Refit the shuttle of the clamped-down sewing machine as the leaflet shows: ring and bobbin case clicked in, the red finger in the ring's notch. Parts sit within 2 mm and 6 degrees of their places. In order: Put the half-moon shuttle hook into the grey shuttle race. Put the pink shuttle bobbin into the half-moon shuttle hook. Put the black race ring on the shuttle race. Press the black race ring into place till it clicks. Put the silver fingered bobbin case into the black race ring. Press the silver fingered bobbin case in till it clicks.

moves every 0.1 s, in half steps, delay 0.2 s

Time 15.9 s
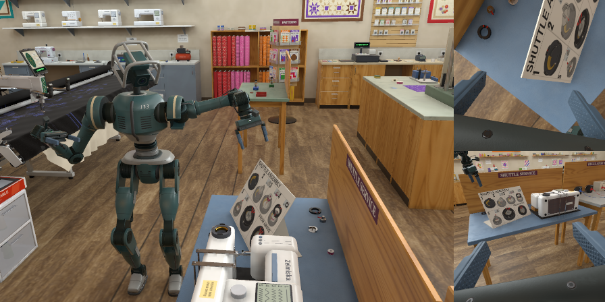C520 R312635672588507453455483413110e277682751 L532639662528594479407520469110e510602747

hold
hold
hold
hold
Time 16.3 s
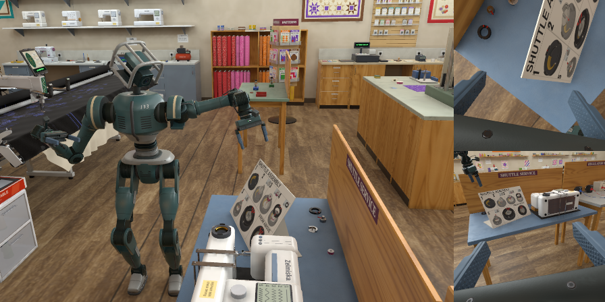C520 R312635672588507453455483413110e277682751 L532639662528594479407520469110e510602747

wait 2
B504502500
B512505500
B522508500
B531511500
B539514500
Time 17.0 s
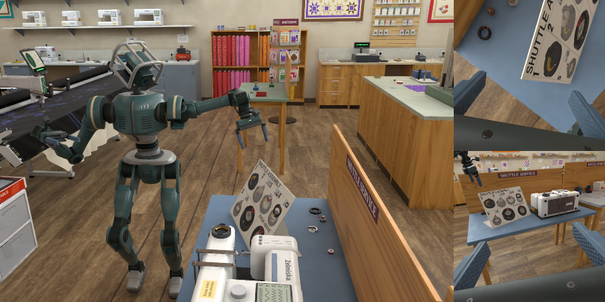C520 R312635671588507453454483413110e278682749 L532639662528594478407520469110e511602745

B546517499
B553519499
B558521499
B562522500
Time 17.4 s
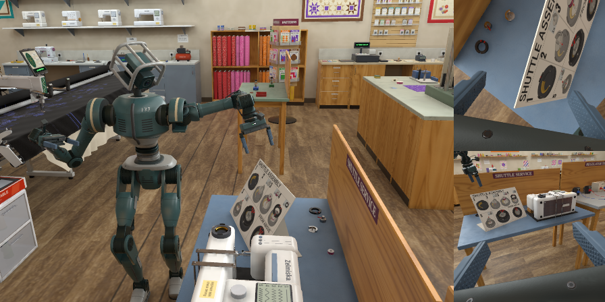C520 R317635654588507453454483413110e283682734 L537639645528594478407520469110e516602730

B565523500
B566524500
B566524499
B566524499
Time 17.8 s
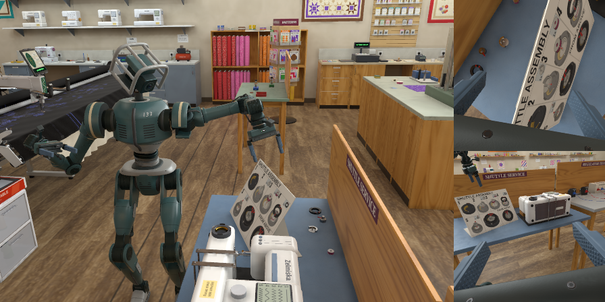C520 R325635628588507453454483413110e291682707 L545639618528594479407520469110e524602703

B564523500
B560522500
B555520500
B550518499
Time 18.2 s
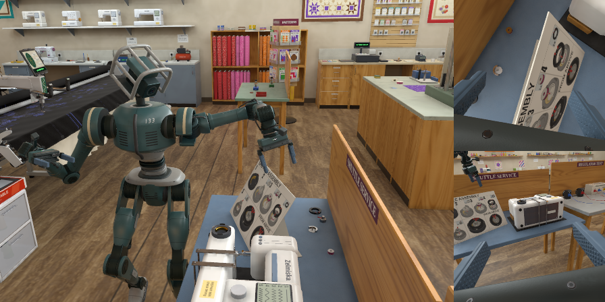C520 R333635603588507452454483413110e300682679 L553639592528594479407520469110e533602674

B543515499
B536513500
B527510500
B519507500
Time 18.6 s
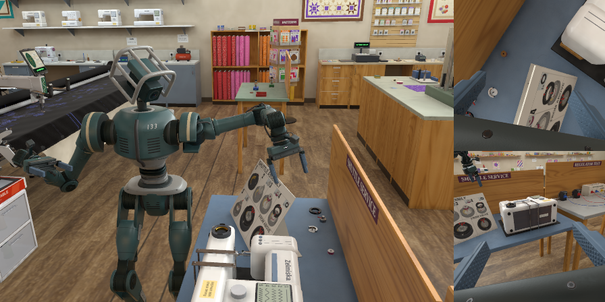C520 R340635577588507452454483413110e306682657 L560639566528594479407520469110e539602652

B509503500
hold
hold
hold
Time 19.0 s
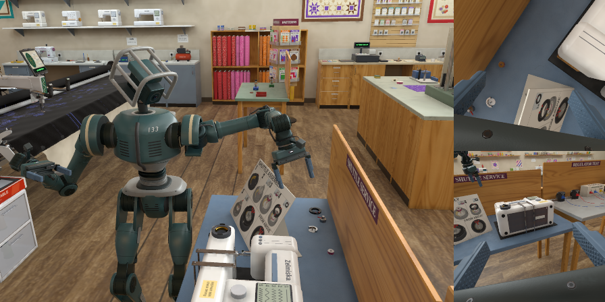C520 R343635568588507452454483413110e309682648 L563639558528594479407520469110e542602643

hold
hold
hold
L508502527498490501500
